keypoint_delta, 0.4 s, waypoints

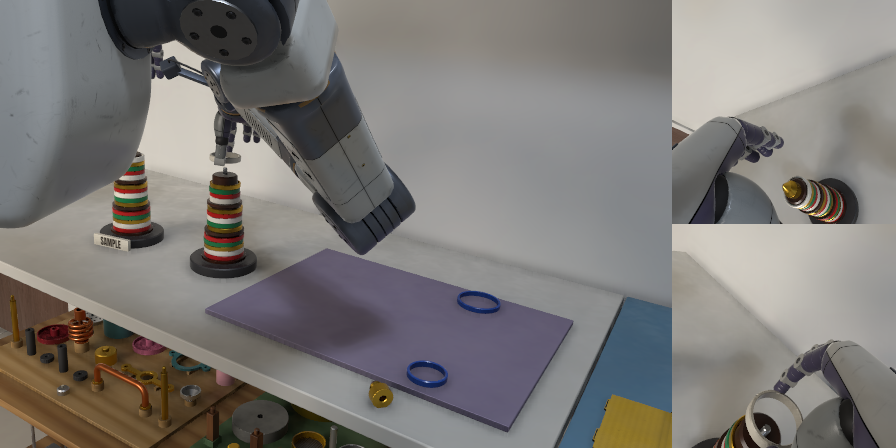R -174 260 1101, -14 96 24, 14 -22 97, 77, tips 16 12 109, 22 76 126, 4 131 118, -15 128 112, -33 115 95. L -327 131 1126, 0 100 0, -14 0 -99, 96, tips 15 12 123, 21 -106 124, 4 -106 125, -13 -107 122, -28 -104 102. Base. Camera 468, 2 32 95, 100 -7 0

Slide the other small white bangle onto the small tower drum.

R499530500505501508503499499t500501500i500496499m500500500l500500499 L500500500 B500500500
